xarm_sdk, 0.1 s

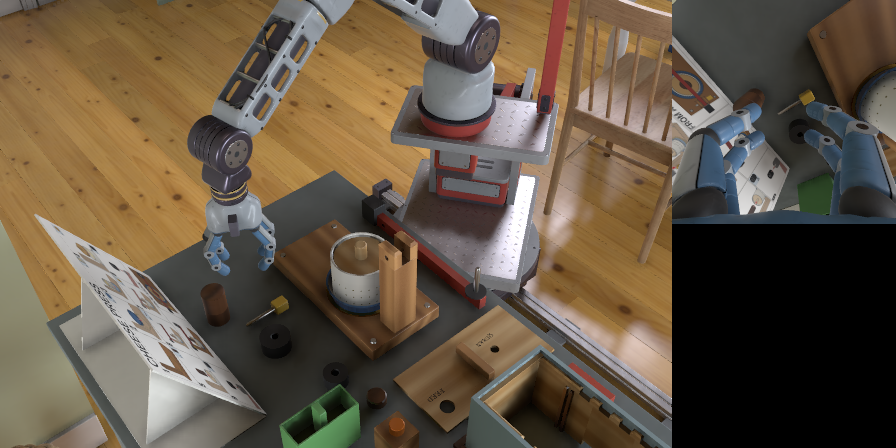R 881 -267 142, 0 0 -100, -42 91 0, 50, tips 18 -33 147, 18 33 147, -18 33 147, -18 -33 147. Base. Camera 1705 223 1087, -69 -26 -68, -30 95 -5
arm.set_servo_cartesian([880.6, -267.1, 142.3, 179.8, 0.0, -155.1])
arm.set_gripper_position(336)
arm.move_thumb(18.5, -32.8, 146.7)
arm.move_index(18.4, 33.1, 147.0)
arm.move_middle(-18.4, 32.5, 146.8)
arm.move_ring(-18.4, -32.6, 146.9)
base.move(0.0, 0.0, 0.0)

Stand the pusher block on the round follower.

arm.set_servo_cartesian([902.5, -307.7, 127.3, 180.1, 0.2, -155.2])
arm.set_gripper_position(335)
arm.move_thumb(18.5, -33.3, 146.5)
arm.move_index(18.4, 32.7, 146.9)
arm.move_middle(-18.4, 33.2, 147.2)
arm.move_ring(-18.4, -33.2, 146.8)
base.move(0.0, 0.1, 0.0)
